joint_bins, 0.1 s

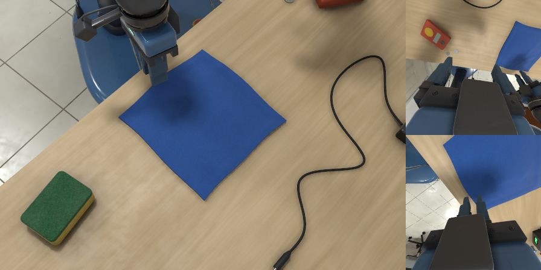R joints 23 -6 106 1 -94 -96, 400 -343 60, 11 -2 -99, 95 -28 11, 18. L joints -36 29 86 0 -114 36, 491 -88 199, 0 0 -100, 0 -100 0, 94. Torso joints 762. Camera 721 -622 708, -26 35 -90, 73 68 5

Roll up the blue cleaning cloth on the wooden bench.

126 126 127 129 132 117 48 128 128 128 128 128 128 255 128
